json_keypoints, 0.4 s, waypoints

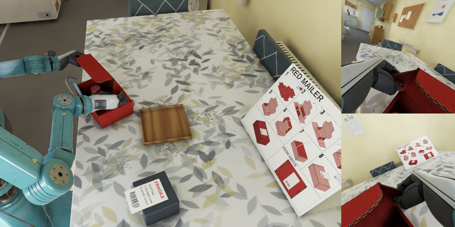R 524 -125 143, 74 51 -43, 57 -82 1, 0, tips 14 40 123, 19 53 125, 4 57 124. L 530 122 140, 70 -56 -44, -62 -78 0, 0, tips 16 -43 122, 24 -55 126, 5 -61 124. Base. Camera 197 -862 831, 43 55 -71, 78 -62 -1
{"right": {"points": [434.7, -186.4, 194.9, 517.9, -116.5, 143.2, 529.4, -132.9, 143.3], "thumb": [14.1, 40.1, 122.7], "index": [19.0, 52.9, 125.0], "middle": [4.1, 56.5, 124.4]}, "left": {"points": [445.9, 189.0, 192.9, 524.1, 114.1, 140.2, 536.6, 129.8, 140.3], "thumb": [15.8, -43.1, 121.9], "index": [23.6, -54.7, 125.9], "middle": [4.7, -60.7, 123.8]}, "base": [0.0, 0.0, 0.000]}

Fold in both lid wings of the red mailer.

{"right": {"points": [448.5, -223.5, 205.4, 507.4, -133.0, 151.4, 527.7, -150.0, 151.5], "thumb": [16.3, 36.7, 122.7], "index": [20.9, 61.5, 125.4], "middle": [4.7, 61.5, 124.6]}, "left": {"points": [461.8, 224.8, 205.3, 514.8, 130.8, 151.2, 536.2, 146.7, 151.1], "thumb": [16.1, -38.6, 122.1], "index": [22.4, -62.7, 126.7], "middle": [4.7, -65.1, 124.3]}, "base": [0.0, -0.1, 0.000]}
